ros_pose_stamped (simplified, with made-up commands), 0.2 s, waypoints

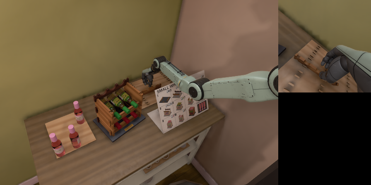R 771 178 102, -14 -9 -99, 95 26 -16, 21, tips 19 36 148, 31 76 150, 8 76 150, -14 48 80. Base. Camera -182 585 1012, 68 -24 -70, -28 -96 6
pose: {position: {x: 0.7708, y: 0.1784, z: 0.1019}, orientation: {x: -0.603, y: -0.793, z: 0.078, w: 0.028}}
gripper: {position: 0.0208}
thumb: {thumb_x: 0.0191, thumb_y: 0.0361, thumb_z: 0.1485}
index: {index_x: 0.0308, index_y: 0.0760, index_z: 0.1498}
middle: {middle_x: 0.0082, middle_y: 0.0761, middle_z: 0.1498}
ring: {ring_x: -0.0138, ring_y: 0.0484, ring_z: 0.0799}
base: {forward: 0.0000, left: 0.0000, turn_left: 0.000}

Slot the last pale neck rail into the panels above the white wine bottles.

pose: {position: {x: 0.7676, y: 0.1826, z: 0.0918}, orientation: {x: -0.605, y: -0.792, z: 0.078, w: 0.004}}
thumb: {thumb_x: 0.0190, thumb_y: 0.0362, thumb_z: 0.1485}
middle: {middle_x: 0.0082, middle_y: 0.0760, middle_z: 0.1499}
ring: {ring_x: -0.0137, ring_y: 0.0484, ring_z: 0.0800}
base: {forward: 0.0001, left: 0.0000, turn_left: 0.000}
